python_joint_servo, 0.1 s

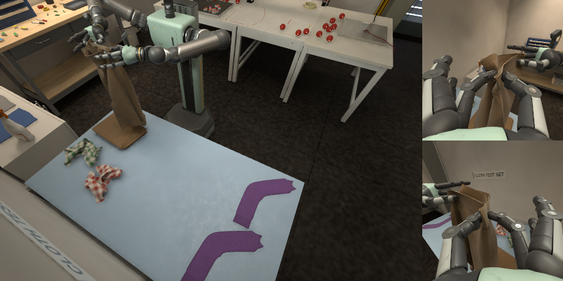R joints 141 42 -122 115 -8 -24 -142, 660 -25 1322, 82 58 0, 58 -82 0, 2, tips 0 -22 144, 23 78 145, 0 -3 143, -23 78 145. L joints 132 52 -126 89 17 32 -152, 684 127 1334, 43 -90 0, -90 -43 -1, 1, tips 0 21 144, 23 -78 145, 0 2 144, -23 -77 146. Torso joints 648. Base. Camera 1204 968 1824, -52 -30 -80, -49 87 0
right.servo_j([2.463, 0.739, -2.134, 2.006, -0.135, -0.424, -2.472])
right.gripper.move(0.002)
right.move_thumb(0.000, -0.022, 0.144)
right.move_index(0.023, 0.078, 0.145)
right.move_middle(0.000, -0.003, 0.143)
right.move_ring(-0.023, 0.078, 0.145)
left.servo_j([2.299, 0.901, -2.200, 1.548, 0.293, 0.553, -2.652])
left.gripper.move(0.001)
left.move_thumb(0.000, 0.021, 0.144)
left.move_index(0.023, -0.078, 0.145)
left.move_middle(0.000, 0.002, 0.144)
left.move_ring(-0.023, -0.077, 0.146)
torso.move(0.648)
base.move(0.000, 0.000, 0.000)

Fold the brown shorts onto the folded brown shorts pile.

right.servo_j([2.463, 0.740, -2.134, 2.007, -0.135, -0.423, -2.473])
right.gripper.move(0.000)
right.move_thumb(0.000, -0.008, 0.139)
right.move_middle(0.000, -0.020, 0.132)
left.servo_j([2.299, 0.901, -2.200, 1.548, 0.293, 0.554, -2.651])
left.gripper.move(0.000)
left.move_thumb(0.000, 0.006, 0.139)
left.move_index(0.023, -0.078, 0.146)
left.move_middle(0.000, 0.023, 0.132)
left.move_ring(-0.023, -0.078, 0.145)
